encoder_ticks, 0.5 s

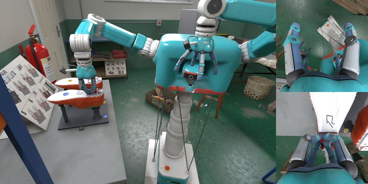R joints -46 116 46 102 -68 82 38, 363 -505 191, -1 0 -100, -93 36 0, 5, tips 0 -9 123, 9 0 123, 0 10 123, -9 0 122. L joints 121 23 -70 82 -62 97 -2, 351 -56 326, 0 0 -100, 0 -100 0, 126, tips 0 73 123, 73 0 123, 0 -73 123, -73 0 123. Torso joints 413. Base. Camera 911 -198 535, -85 -12 -51, -16 99 2
1525,3371,2572,3204,1273,2978,2479,5,0,-9,123,9,0,123,0,10,123,-9,0,122,3422,2309,1252,2980,1348,3151,2027,126,0,73,123,73,0,123,0,-73,123,-73,0,123,413,0,0,2048

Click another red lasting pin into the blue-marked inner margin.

1517,3374,2563,3207,1271,2959,2478,0,0,1,117,-7,-1,113,2,-5,114,5,-1,114,3422,2308,1251,2978,1348,3152,2026,126,0,73,123,73,0,123,0,-73,123,-73,0,123,413,0,0,2048
